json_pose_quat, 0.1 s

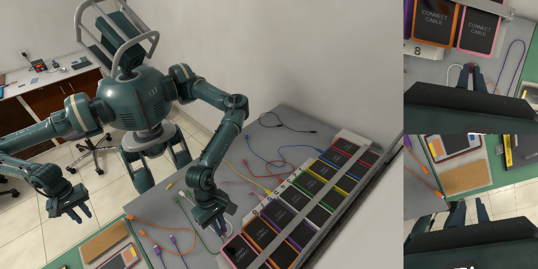R 332 -329 119, 17 4 -99, 14 -99 -1, 23. L 607 70 122, 35 7 -94, 19 -98 0, 11. Base. Camera 852 -43 766, -70 27 -66, 44 89 -10
{"right": {"position": [0.332, -0.329, 0.119], "rotation": [0.012, -0.994, -0.068, -0.085], "gripper": 0.023}, "left": {"position": [0.607, 0.070, 0.122], "rotation": [0.019, -0.979, -0.096, -0.178], "gripper": 0.011}, "base": [0.000, 0.000, 0.000]}

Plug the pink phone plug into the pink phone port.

{"left": {"position": [0.611, 0.072, 0.122], "gripper": 0.000}}
